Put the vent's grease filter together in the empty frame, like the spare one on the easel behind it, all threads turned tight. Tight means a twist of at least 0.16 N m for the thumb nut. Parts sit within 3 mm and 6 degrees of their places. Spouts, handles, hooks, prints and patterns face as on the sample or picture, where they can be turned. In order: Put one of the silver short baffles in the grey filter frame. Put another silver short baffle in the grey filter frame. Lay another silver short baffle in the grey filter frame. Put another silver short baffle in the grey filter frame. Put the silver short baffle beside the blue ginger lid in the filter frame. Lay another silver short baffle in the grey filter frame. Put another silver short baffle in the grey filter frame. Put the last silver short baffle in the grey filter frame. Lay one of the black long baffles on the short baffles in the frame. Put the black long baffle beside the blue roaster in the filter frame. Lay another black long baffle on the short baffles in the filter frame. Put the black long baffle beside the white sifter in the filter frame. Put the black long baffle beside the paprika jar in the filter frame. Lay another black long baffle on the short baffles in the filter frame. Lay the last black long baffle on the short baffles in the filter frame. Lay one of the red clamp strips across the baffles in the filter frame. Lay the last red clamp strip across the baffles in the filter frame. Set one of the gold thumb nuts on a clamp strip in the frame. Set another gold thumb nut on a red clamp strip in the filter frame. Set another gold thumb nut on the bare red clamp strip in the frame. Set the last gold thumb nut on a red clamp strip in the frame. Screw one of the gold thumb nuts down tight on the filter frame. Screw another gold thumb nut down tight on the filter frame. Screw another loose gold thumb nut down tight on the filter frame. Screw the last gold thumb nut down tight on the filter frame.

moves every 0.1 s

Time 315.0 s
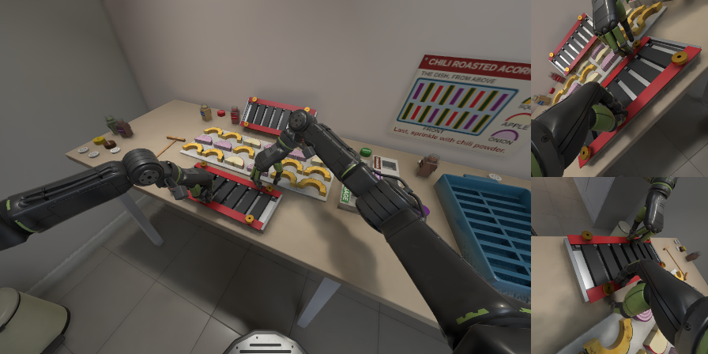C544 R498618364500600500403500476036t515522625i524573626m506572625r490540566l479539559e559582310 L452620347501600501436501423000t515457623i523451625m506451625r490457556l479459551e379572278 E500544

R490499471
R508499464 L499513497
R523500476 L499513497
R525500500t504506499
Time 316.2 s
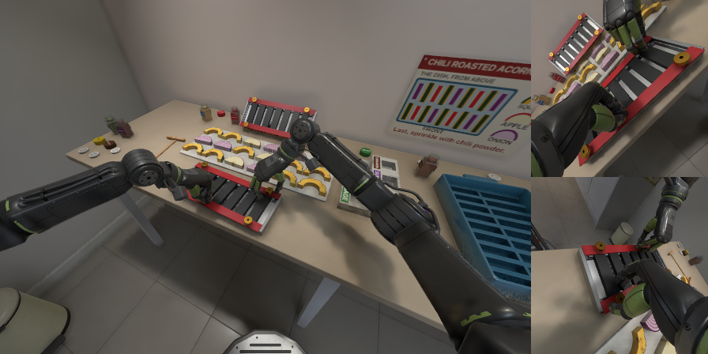C544 R502618354500600501403501476038t514520624i524573626m506572625r490540566l479539559e568589307 L451620347500600501436501423000t515457623i523451625m506451625r490457556l479459551e378572278 E500544

R517500519
R500500538t500501500
R485500532m500496499
R475500509
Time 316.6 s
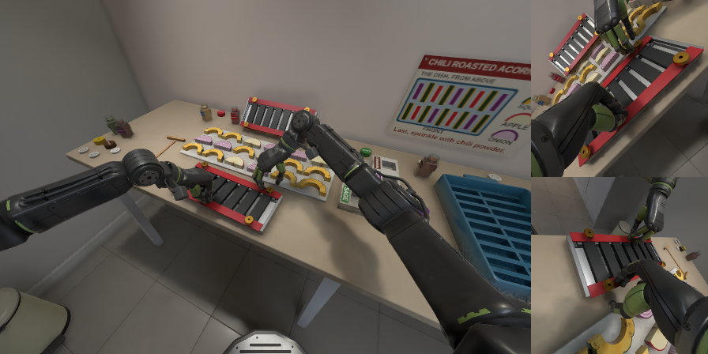C544 R500619364500600500403500476036t515521624i524573626m506572625r490540566l479539559e561583310 L452620347501600501436501423000t515457623i523451625m506451625r490457556l479459551e379572278 E500544

R480499483
R497499464
R516500468
R527501485t507505500 L499514498
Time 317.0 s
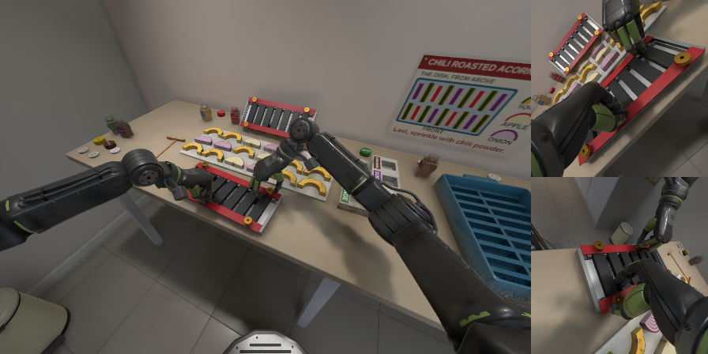C544 R501618353500600501403501476038t514520624i524573626m506572625r490540566l479539559e567589307 L451620347500600501436501423000t514457623i523451625m506451625r490457556l479459551e378572278 E500544

R521500512t504504500
R504500534t501501500 L499513498
R489500536
R478500516 L498514498
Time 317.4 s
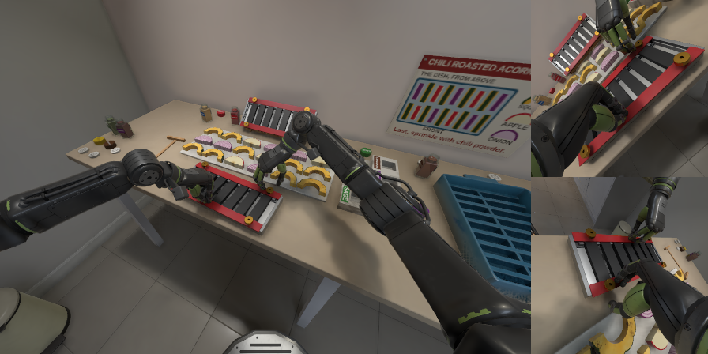C544 R501619364500600500403500477036t515522624i524573626m506572625r490540566l479539559e561584310 L452620347501600501436501423000t515457623i523451625m506451625r490457556l479459551e379572278 E500544

R477499491
R491499470e520516492
R505500464
R506501476 L499513497
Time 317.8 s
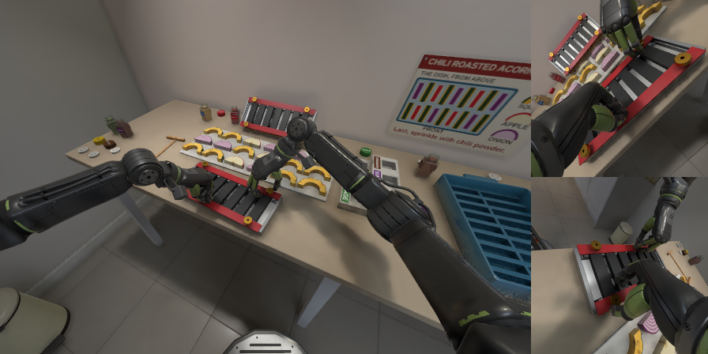C544 R498618354501600501403501476041t512517625i524573626m506572625r490540566l479539559e565587308 L451619347500600501436501423000t514457623i523451625m506451625r490457556l479459551e378572278 E500544

R500501491t507507500
Rt503506500
hold
Rt500503499
hold
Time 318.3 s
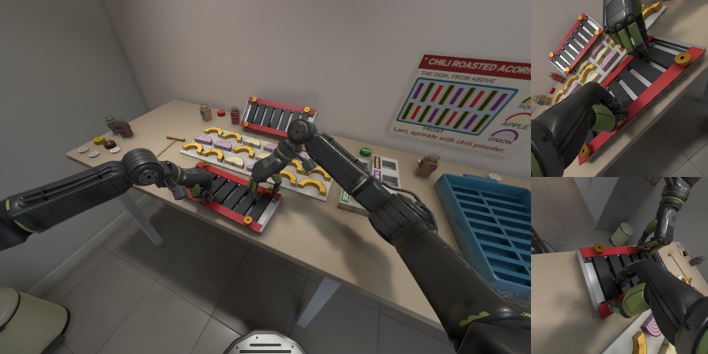C544 R498618353500600500403500477036t517522625i524573626m506572625r490540566l479539559e567589307 L451619347500600501436501423000t514457623i523451625m506451625r490457556l479459551e379572278 E500544

R500500502
Rt499502500
hold
Rt497501500
hold
Rt497501500
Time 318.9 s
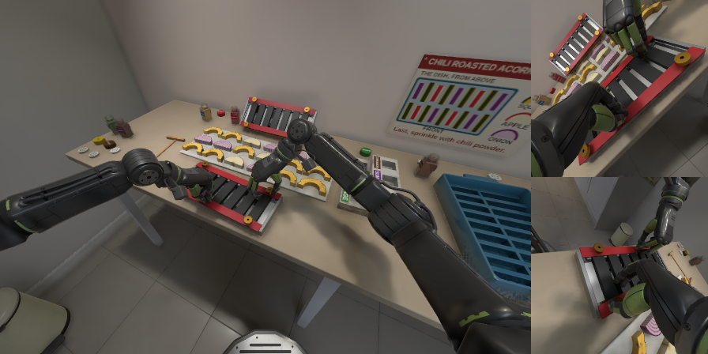C544 R498618353500600500403500477035t517522624i524573626m506572625r490540566l479539559e567589307 L451619347500600502436501423000t514457623i523451625m506451625r490457556l479459551e378572278 E500544

R511500501t497501500
R524501504t497501500
R518502518t499499500
R502501535
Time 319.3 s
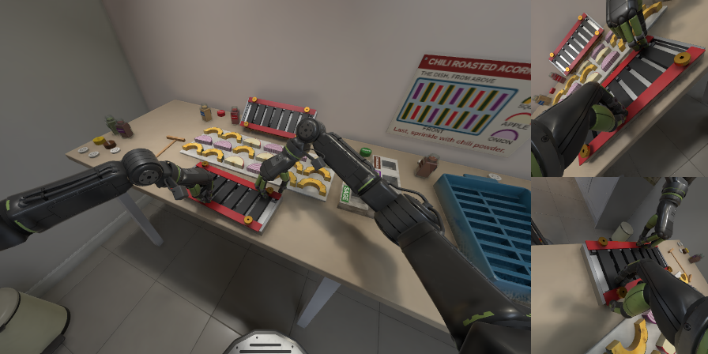C544 R504619357500600500403500476036t514523624i524572626m507575626r490540566l479539559e568588307 L451619347500600502436501423000t514457623i523451625m506451625r490457556l479459551e378572278 E500544

R488499533t501499500
R476499512500500500500t501499500
R477500487
R493499467
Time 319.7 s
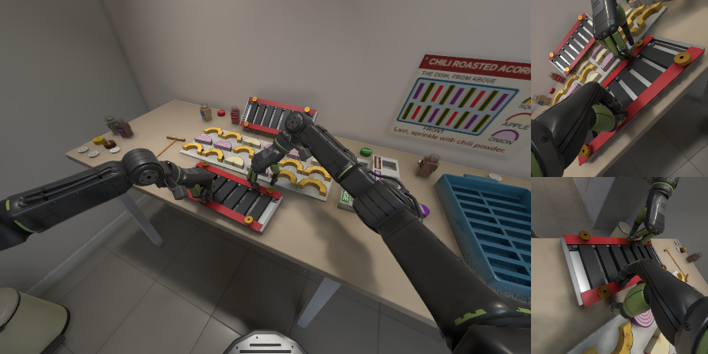C544 R496619362500600500403500476036t515522624i524573626m506572625r490540566l479539559e559584310 L452619347501600501436502423000t515457623i523451625m506451625r490457556l479459551e379572278 E500544

R513499466
R526500481
R525500505t509502501
R509500528t504501500
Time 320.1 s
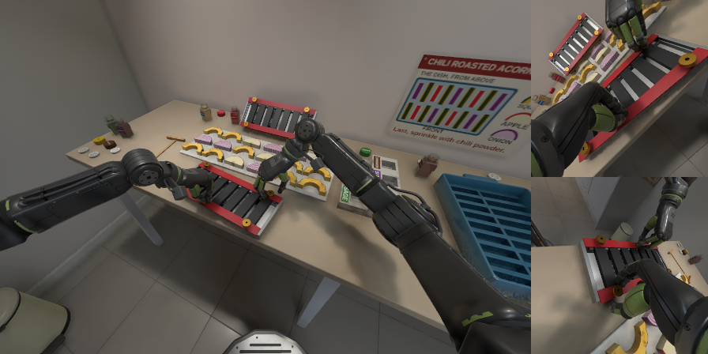C544 R504619356500600501403500476037t515521625i524573626m506573625r490540566l479539559e569589307 L451619347500600501436501423000t515457623i523451625m506451625r490457556l479459551e378572278 E500544

R492500537t501500500
R480500523t499500500i499495499
R473500499i500498500 L498514498
R485500482e506509496
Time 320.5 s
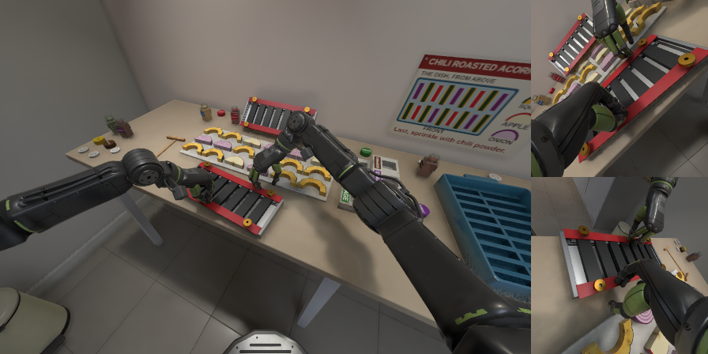C544 R497619364500600500403500476036t515521625i524572625m506572625r490540566l479539559e557583310 L452619347501600501436501423000t515457623i523451625m506451625r490457556l479459551e379572278 E500544

R501500476e522513493 L498513498
R512499487
R514498500t500501500i500497500m500496500
R509498504t502509498i499495499m500496499r500500499
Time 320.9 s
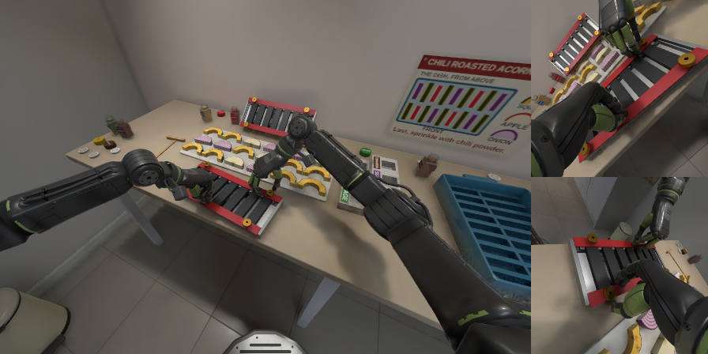C544 R500619358500600500403500476035t515521625i524571626m506571625r490540566l479539559e564586309 L451620347500600501436501423000t515457623i523451625m506451625r490457556l479459551e378572278 E500544

R503499502t502520495i499490497m500492497r500500497l500500497
R500501501t500503500i500495500m500496500r499500500l501500500
Rt499495502r500500501l500500501
R499501500t500491502i501499501m500498502
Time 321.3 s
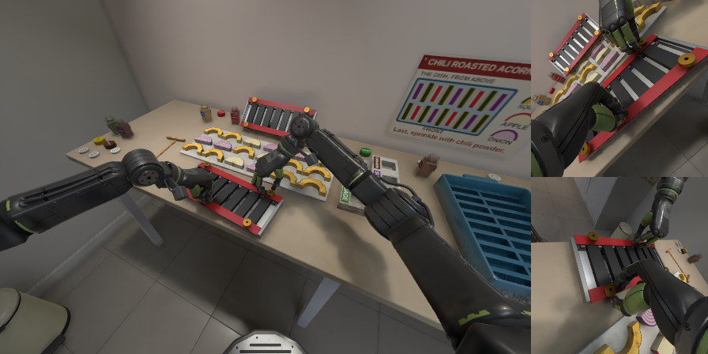C544 R500619359500600500403500476021t515529624i523564625m506565625r490540565l479539559e564586309 L451620347501600501436501423000t515457623i523451625m506451625r490457556l479459551e378572278 E500544

R500501500i500496500m500496501
Rt500498500i500495500m500495500
Ri500495500m500495500
Ri500501500m500495500
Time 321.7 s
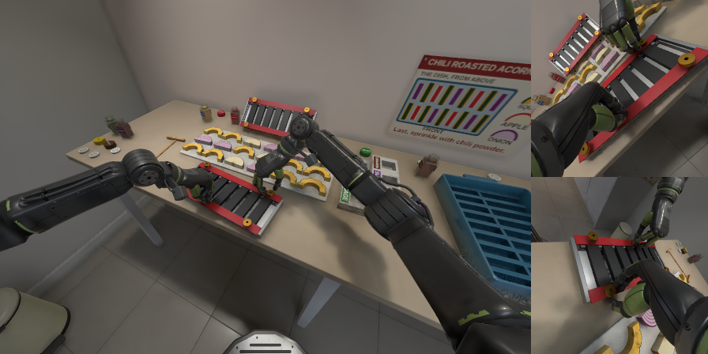C544 R500619359500600500403500476021t515524624i524561626m506560625r490540566l478539559e564586309 L451620347501600501436501423000t515457623i523451625m506451625r490457556l479459551e379572278 E500544

R501500500m500495500
Rm500494500
R501500500500505500500m500495500
R501500499500512499500t500507499i499496499m500498499
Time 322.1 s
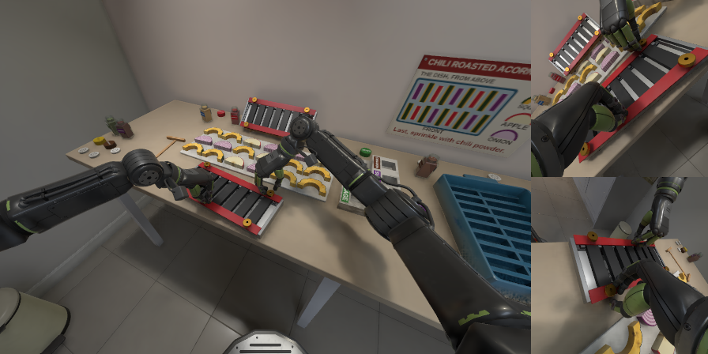C544 R500620359500600500402500479018t515525624i524563626m506553626r490540566l478539559e565587308 L451620347501600501436501423000t515457623i523451625m506451625r490457556l479459551e379572278 E500544

R501500499500517499500t502521495i498489497m499493496r500500498l501500498
R500500499500519500500t503531489i498484494m499488492r500500497
R500499500500520501500t504529488i498484494m499489493l501500497
R499499499500520500500r500500497
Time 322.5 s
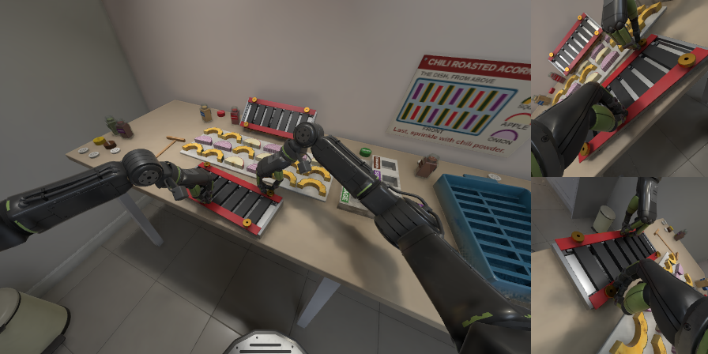C544 R501620359500600500400500507000t512537622i524558625m507546621r491540563l479539557e571591305 L451620347501600501436501423000t515457623i523451625m506451625r490457556l479459551e378572278 E500544

R499499498500520500500t506524489i497486494r500500497l500500498
R499499498500520500500t507526488i496484494m498490496r500500497l500500498
R499499498500520500500t507527488i496484494m497489495r500500497l500500498
R498499497500520500500m498488494r500500497l500501498
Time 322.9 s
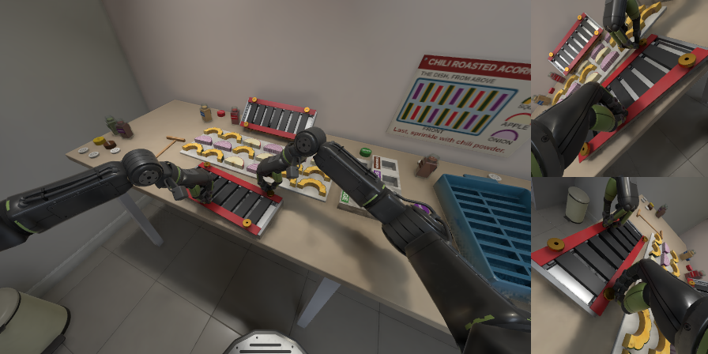C544 R501620359500600500407500537000t513542621i521552623m506548623r491540560l479540554e575594302 L451620347501600501436501423000t515457623i523451625m506451625r490457556l479459551e378572278 E500544

R499500497500520500500i499487495m498486493l500501498
R498500496499520500500t506524488m498485492r499501498l500501498
R498500496499520500500i499487495l500501498
R498500497500520500500t506525488m498484492r500501499
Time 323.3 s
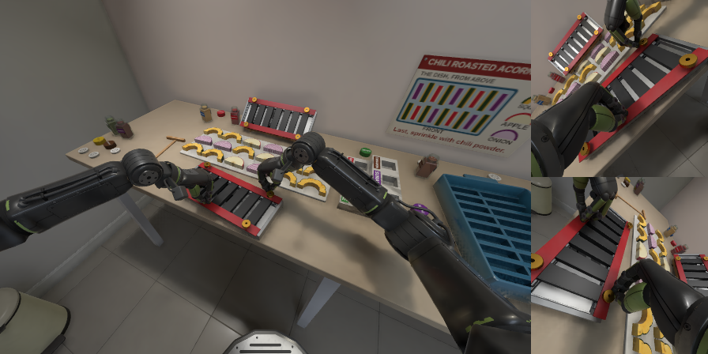C544 R501619359500600500423500564000t513542621i524548623m506547624r490541557l478541552e576596301 L451620347500600501436501423000t515457624i523451625m506451624r490457556l479459551e378572278 E500544

R497500497500520500500t506525488r500502499l500501499
R497500496499520500500t505525488m498484491 L499512499r500499499
R497500496499520500500m498484490
R496500497500520500500r500501500
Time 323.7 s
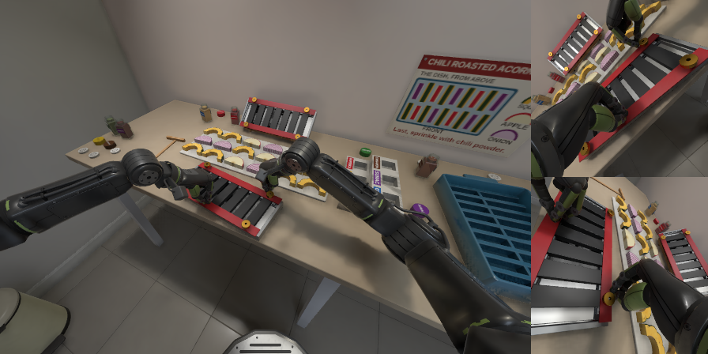C544 R501619359500600500446500584000t514545621i525546623m506547625r490542556l478542551e574598300 L451620347500600501436500423000t515457624i523452625m506451624r490457556l479459551e378572278 E500544

R496500497500520500500t505524487i494491496
R497500497499519499500m498487490e490501503
R498500497499512499500i496488494
Ri499483492
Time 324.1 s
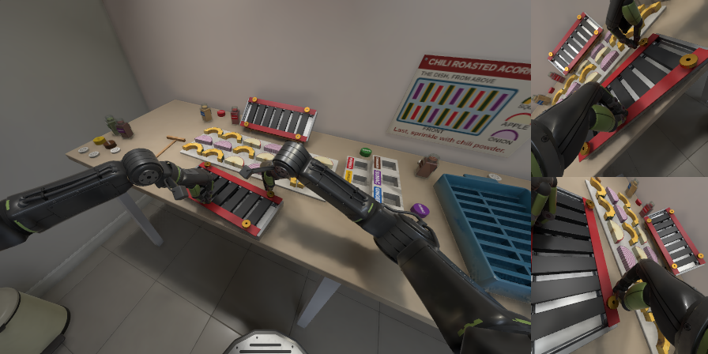C544 R500619359500600500469500595000t514546621i518551625m506548625r490543556l478542551e571598301 L451619347500600501436501423000t515457624i523451625m506451624r490457556l479459551e379572278 E500544

R500500498500501500500
Ri499483492
Ri496486493
R500500499t504520489i496488494m498488492r499501499l500500499
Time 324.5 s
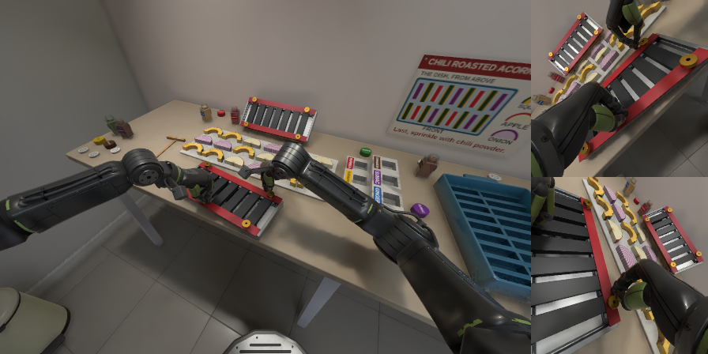C544 R500619359499600501470499596000t515547621i524548624m506548624r490543556l478542551e571599301 L451620347500600501436501423000t515457624i523451625m506451624r490457556l479459551e379572278 E500544

R499498500t502512494i497493497m498492495r499501498l500501498
R499495501t501504498i498498500m498496498
R500491501t500495501i499502501m500501501r500501498l500501498
R501488500499499500500t500492502i501502501m502503502r500501499l500500499
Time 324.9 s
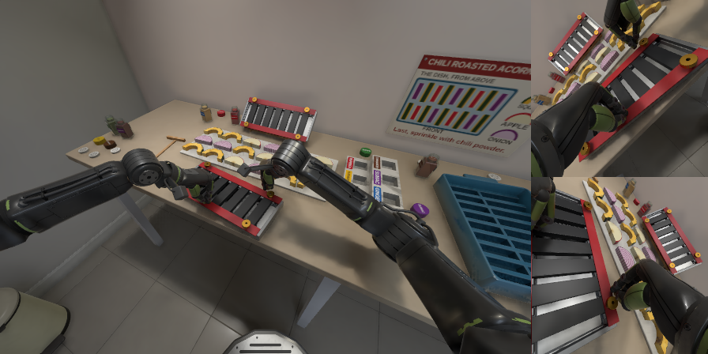C544 R500617359500600500470500595000t515545621i525549625m504547624r490544554l478543549e570598302 L451620347500600501436501423000t515457624i523451625m506451624r490457556l479459551e379572278 E500544

R501487499499495500500t500489502i501506501m501506502r500499501l500499501
R501488499500489500500t499483502i502516502m501517502r500498506l501498506
R502492499500480500500t499480502i500522501m500520501r500497508l502497510
R502497498499473500500i501518499m501518500
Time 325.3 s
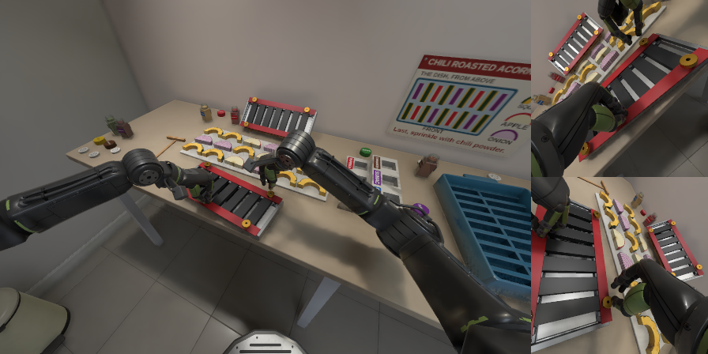C544 R500612358500600500454500589020t514528623i526562627m505563626r490541560l478540554e573595303 L451620347500600501436501423000t515457624i523451625m506451624r490457556l479459551e379572278 E500544

R502499497499469500500t501493501i499511499
R502500497500468500500i499504499r500500502l500500502
R503500497500468500500r500500502
R502500497500468500500i499500499m501500499r500500502l500499501
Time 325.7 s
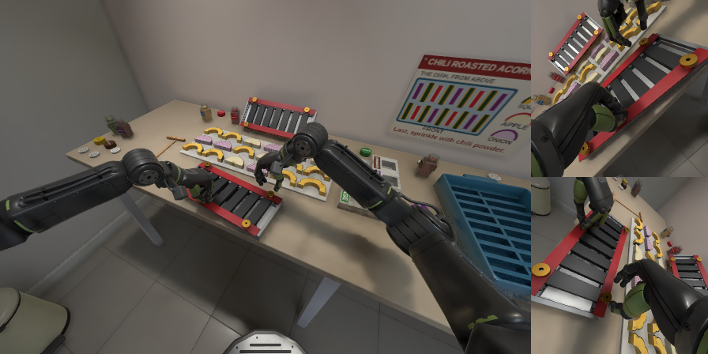C544 R501612356501600500418501557037t515521624i525573626m506573626r490541563l479540559e577593303 L451620347500600501436501423000t515457624i523451625m506451624r490457556l479459551e379572278 E500544

R502500497500468500500r500500502
R502500497500468500500r500500502
R502500497499469500500
R502500497499469500500
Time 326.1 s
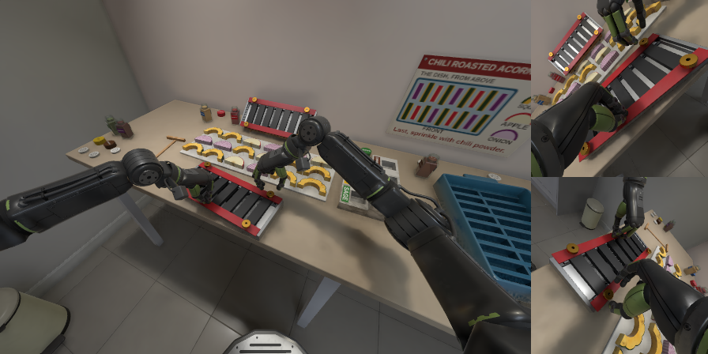C544 R502612355501600500401501513037t515521624i524573625m507573625r490541566l478539560e574589305 L451620347500600501436501423000t515457624i523451625m506451624r490457556l479459551e378572278 E500544

R502500498500473500500
R501501498500478500500
R501503499500485500500
R501506499500492500500
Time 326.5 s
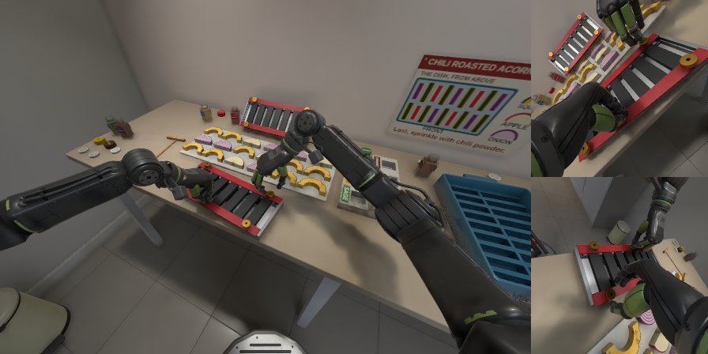C544 R502613354501600500402501479037t515521624i524573625m507573625r490541566l478539560e569586308 L451620347500600501436501423000t515457624i523451625m506451624r490457556l479459551e379572278 E500544

R501506500500496500500
hold
hold
hold
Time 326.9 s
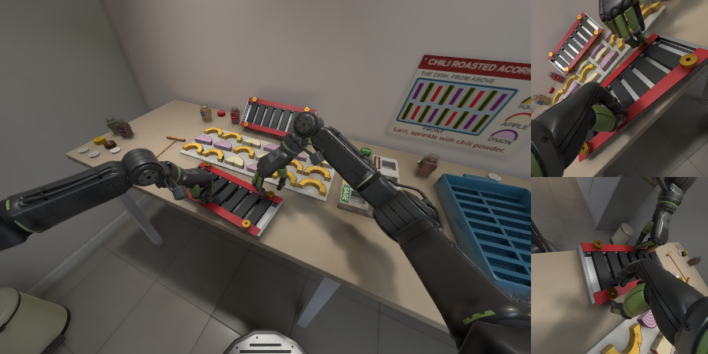C544 R502614354501600501403501476037t515521624i524573625m507573625r490541566l478539560e569587308 L451620347500600501436501423000t515457624i523451625m506451624r490457556l479459551e379572278 E500544

R500505501500501501500
R500509502499502501500
R500510502
R500509501t500505500i500496500m500496500
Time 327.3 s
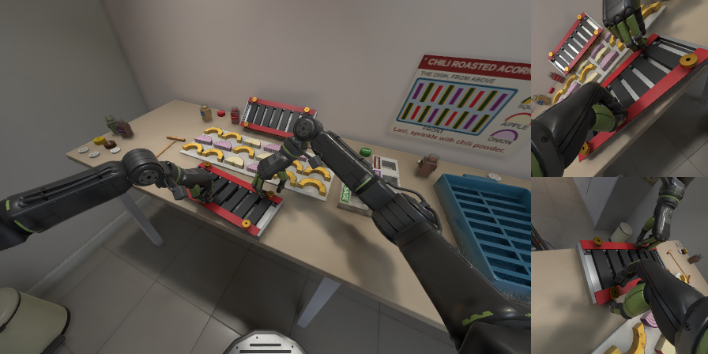C544 R502618354500600500403500477037t515521624i524572625m507572625r490541566l478539560e569588307 L451620347500600501436501423000t515457624i523451625m506451624r490457556l479459551e379572278 E500544

R500506500
R501503499t500505500i500496500m500496500
Rt500504500i500496500m500496500
R500501500t500504500i500496500m500496500
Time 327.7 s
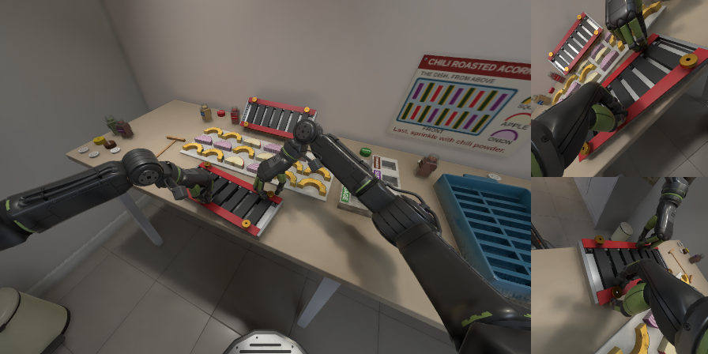C544 R502619354500600500403500477025t515527624i524567625m507567625r490541566l478539560e569589307 L451620347500600501436501423000t515457624i523451625m506451624r490457556l479459551e379572278 E500544

R500501501t500504500i500496500m500496500
Rt500501500i500496500m500495500
R500501500t500499500i500496500m499500500
Rt501507498i499498499m499498499
Rt502521494i499493498m499492497r500500498l501501498
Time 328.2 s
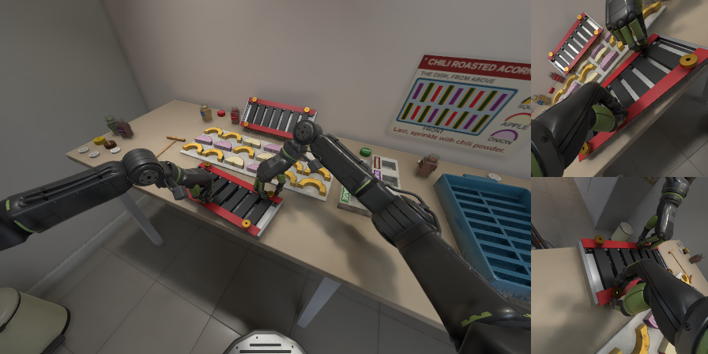C544 R502620354500600500403500477021t515528624i524563625m506564625r490541566l478539560e569590306 L451620347500600501436501423000t515457624i523451625m506451624r490457556l479459551e379572278 E500544

R501501501t503531488i498488496m500486494r500500497
Rt502524492i498490497m500489496r500500497l501500497
Rt503526490i498488496m500488495r500500497l501500497
R500500500500501500500t503530487i498486495m499485494r500500497
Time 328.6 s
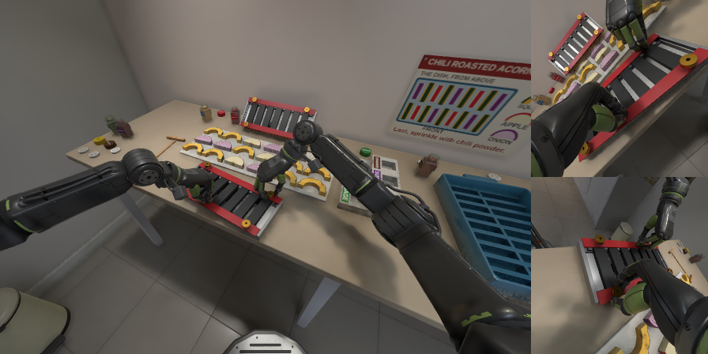C544 R502620354500600500403500477017t515531624i524563625m506563625r490541562l479539556e569590306 L451620347500600501436501423000t515457624i523451625m506451624r490457556l479459551e379572278 E500544

R499500500501506500500t504532486i498485495m499485493r500500497l500500498
R499500499501512500500r500500497l500500498
R499500499500517500500l500500498
R499500500500519500500r500501497l500501498
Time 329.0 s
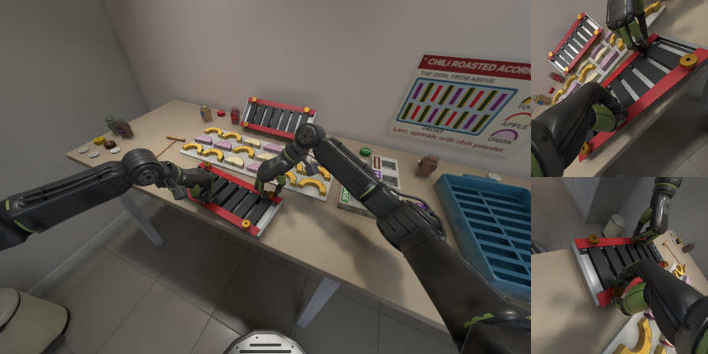C544 R502620354500600501400500493016t515531624i524562625m506563625r490540559l479539553e572592305 L451620347500600501436501423000t515457624i523451625m506451624r490457556l479459551e378572278 E500544

R499500500500520500500
R498500499500521500500
R498500499500521501500t503532485r500501499l500501499
R498500500500519501500
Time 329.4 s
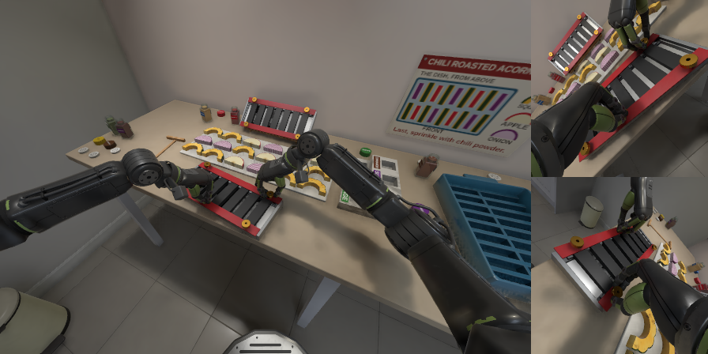C544 R502620354500600501403500524016t514531624i524561625m506563625r490541557l478541552e577595301 L451620347500600501436501423000t515457624i523451625m506451624r490457556l479459551e378572278 E500544

R498500500500512500500
Rt505533486r499501499l500501499e503498500
hold
L499513499
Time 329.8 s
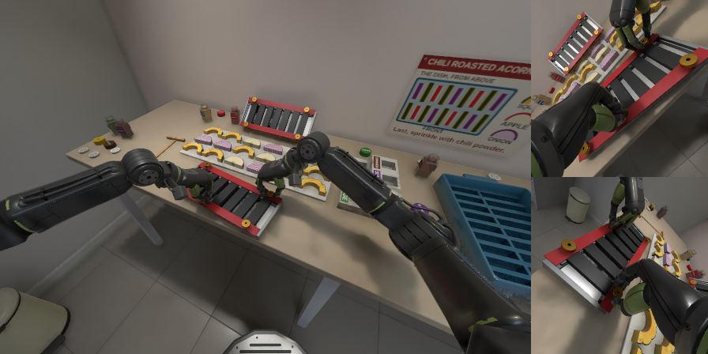C544 R502620354500600501406500534016t513531624i524561625m506563625r490543556l478542551e578595301 L451620347500600501436501423000t515457624i523451625m506451624r490457556l479459551e378572278 E500544

R499500500500501500500
R499500501500506500500
R498500501499512500500
R498500501499517500500
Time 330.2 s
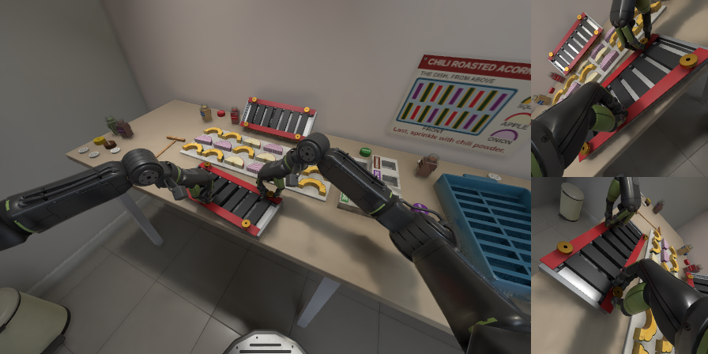C544 R502620354500600500410500543016t513531624i524561625m506563625r489543556l478542551e578596300 L451620347500600501436501423000t515457624i523451625m506451624r490457556l479459551e378572278 E500544

R498500501500519500500
R498500501501520500500t507533485
R498500501500521500500
R498500501500521500500
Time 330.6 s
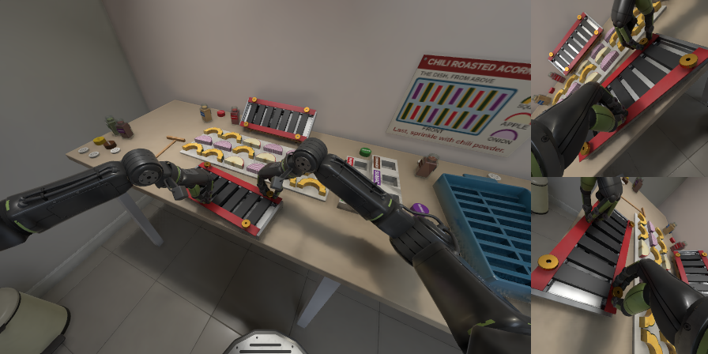C544 R501620354500600500426500567016t513530624i524561625m506563625r489543556l478542551e578598299 L451620347500600501436501423000t515457624i523451625m506451624r490457556l479459551e378572278 E500544

R498500501500521500500
R498500501500521500500
R499500501500521500500
R499500502501521500500
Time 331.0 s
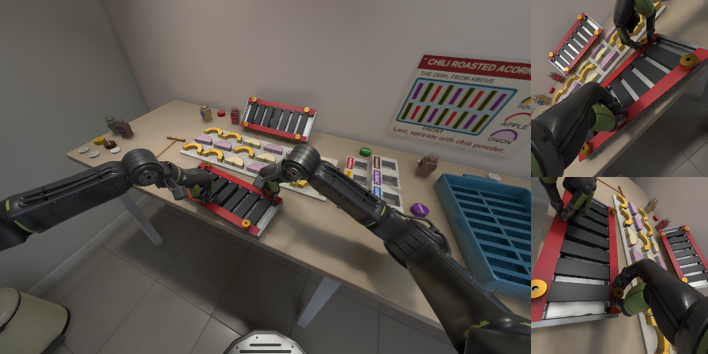C544 R501620354500600500450500586016t512531623i524560624m506564625r489543556l478542551e576600299 L451620347500600501436501423000t515457623i523451625m506451624r490457556l479459551e378572278 E500544

R499499502501520500500
R499499502500512500500t511532486i497489495m500483493
hold
hold
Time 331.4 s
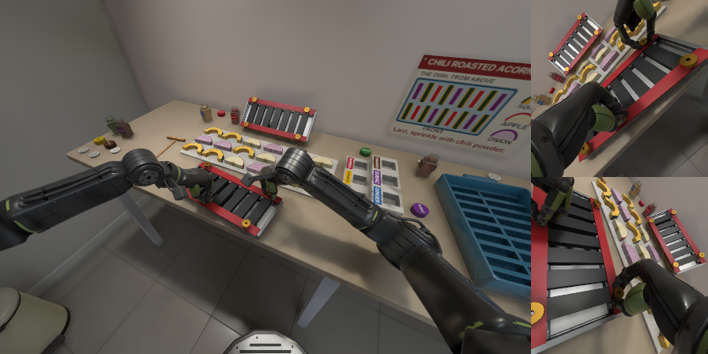C544 R501620354500600500466500594016t510531623i524559624m507565625r489543556l478542551e573601299 L451620347500600501436501423000t515457623i523451625m506451624r490457556l479459551e378572278 E500544

R500500502500501500500t513533486m498482492
L499513499
hold
R500499501
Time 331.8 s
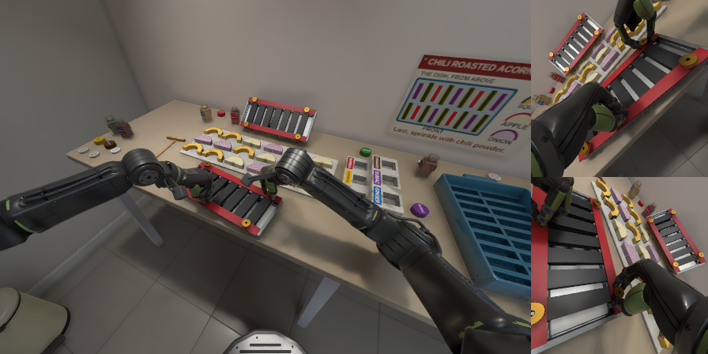C544 R501620354500600500466500594015t511532623i524559624m504565625r489543556l478542551e573601299 L451619347500600501436501423000t515457623i523451625m506451624r490457556l479459551e378572278 E500544

R500499501500502500500
R500500501500507500500t513532485i497488495m501482491
R500499501500513500500
R500499501500517500500
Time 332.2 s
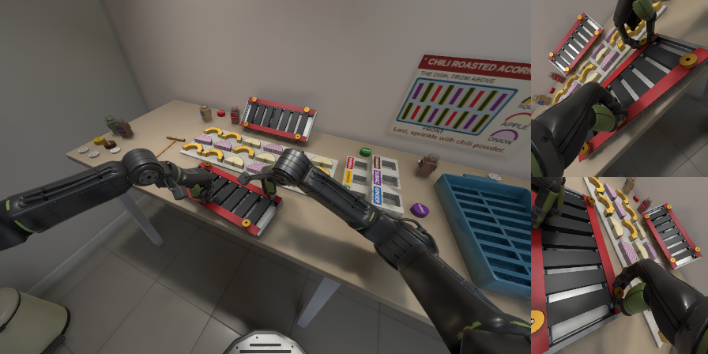C544 R501620354500600500475499597016t514532624i523560624m506565625r489543556l478542551e571602299 L451619347500600501436501423000t515457623i523451625m506451624r490457556l479459551e378572278 E500544

R500499501500519500500
R500499501500520499500e487496506
R500499501500520499500e491488510
R502499501500520499500t503529487i498487495m499478490e494484511
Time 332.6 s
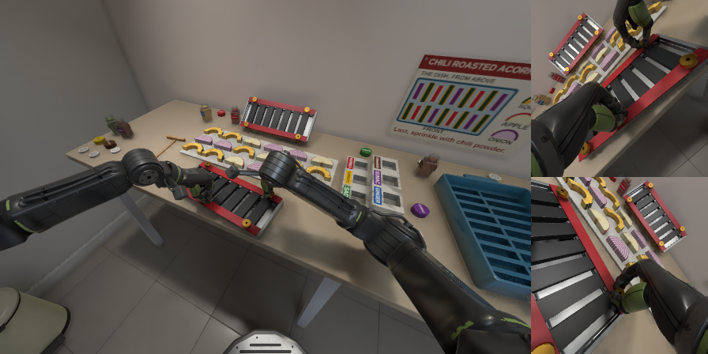C544 R501620354500600501504499600000t525547618i522556623m506563624r489543556l478542551e566600301 L452619347501600501436501423000t515457623i523451625m506451624r490457556l479459551e379572278 E500544

R502499500499518500500t494516492m499484493e495483511
R502499498499510500500t494514494m498485494
Rt494515493i499488496
Rm499484493
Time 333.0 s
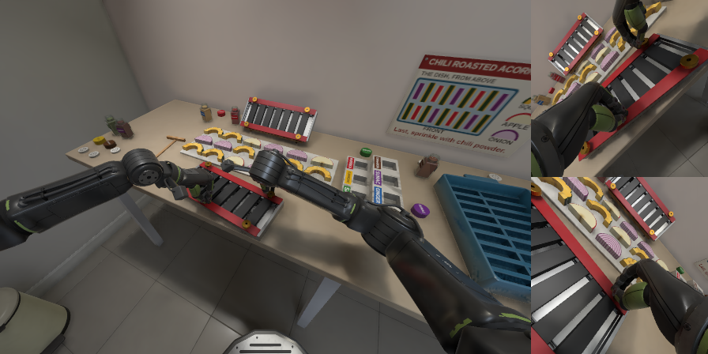C544 R501620355500600500520500598000t525549619i522557624m505561625r489543556l478542551e564596304 L452619347501600501436501424000t515457623i523451625m506451624r490457556l479459551e379572278 E500544

Rt495516491i499486495m500483492
Rt496515492i499487495
R502499498t494505498i500494498m499491496r500499502l501499502e503496502
Rt491486504i501507500m499503499r500499503l501497504e504493503
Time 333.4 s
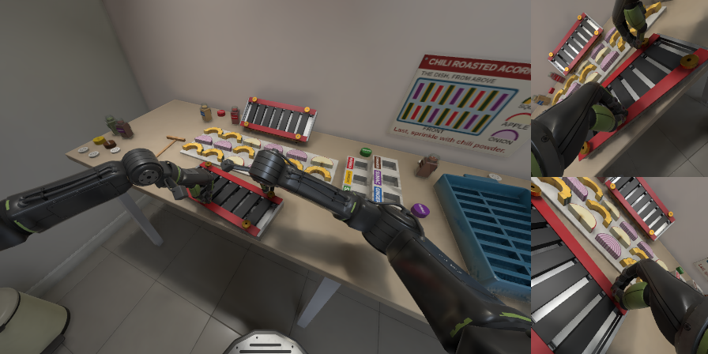C544 R501619355500600500520500598000t525549619i523558624m506561625r490542557l478541552e565595304 L452619347501600501436501424000t515457623i523451625m506451624r490457556l479459551e379572278 E500544

R502499498t490474505i501515501m500511500r500499506l500499505
R502498498t490472505m500512500r500499505l500499504e503493503
R503500498t488471505m500509501
Rt490479501m500503500r500500502l501500502
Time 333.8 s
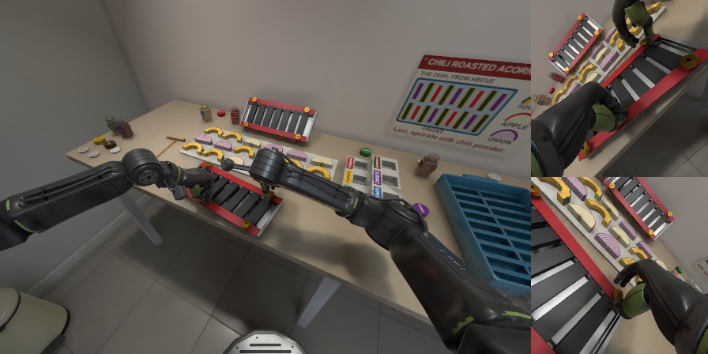C544 R501619355500600500521500598038t514519624i524572625m506573625r490541562l478540557e565592306 L451619347500600501436501423000t515457623i523451625m506451624r490457556l479459551e379572278 E500544

R504499500t498495500r500500502
R505499499500496500500t502503500r500500502l500500502
R504500499499482500500t503506500r500500502
R502500500499468500500
